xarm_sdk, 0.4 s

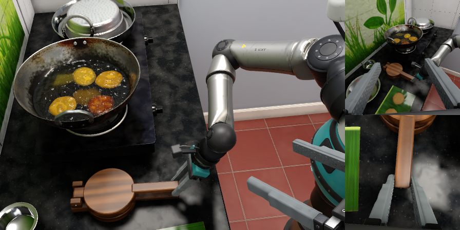R 377 -121 45, 47 -1 -88, -4 -100 -1, 28. L 275 143 520, 50 -77 -39, -84 -55 1, 80. Camera 444 385 915, -8 -66 -75, -99 12 0
right.set_servo_cartesian([377.0, -120.9, 44.7, -179.4, -27.8, -2.7])
right.set_gripper_position(295)
left.set_servo_cartesian([275.2, 143.1, 520.0, 177.9, -66.9, -54.9])
left.set_gripper_position(850)

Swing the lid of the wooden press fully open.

right.set_servo_cartesian([380.3, -121.4, 70.5, -179.2, -28.8, -2.8])
right.set_gripper_position(223)
